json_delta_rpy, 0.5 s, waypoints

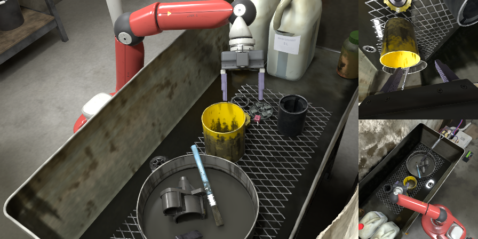R 539 -15 191, 32 -60 -74, 89 46 1, 84. Camera 861 -663 852, -46 53 -71, 82 55 -12

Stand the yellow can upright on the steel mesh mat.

{"arm": {"position": {"x": -7.4, "y": 15.3, "z": 43.5}, "rotation": {"roll": 0.7, "pitch": 0.3, "yaw": -0.1}, "grip": 1.00}}
